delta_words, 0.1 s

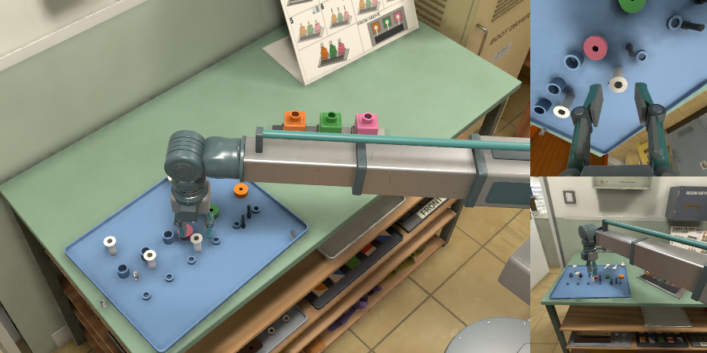R -131 1101 761, 0 100 0, 100 0 -4, 39. Base. Camera 1184, 1 77 63, 100 -1 0

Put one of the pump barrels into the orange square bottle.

R down 8 tipaway 0
